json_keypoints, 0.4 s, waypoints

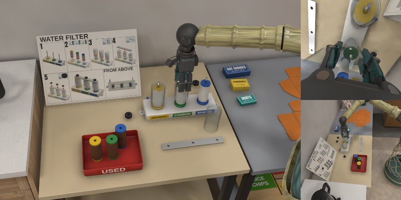R 716 -537 155, -1 0 -100, 75 -66 0, 56. Camera 135 426 1132, 44 -57 -70, -78 -63 2
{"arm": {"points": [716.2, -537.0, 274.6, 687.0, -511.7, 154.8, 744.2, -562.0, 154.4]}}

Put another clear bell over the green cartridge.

{"arm": {"points": [716.4, -537.6, 268.3, 691.0, -515.5, 148.4, 740.8, -559.4, 148.2]}}
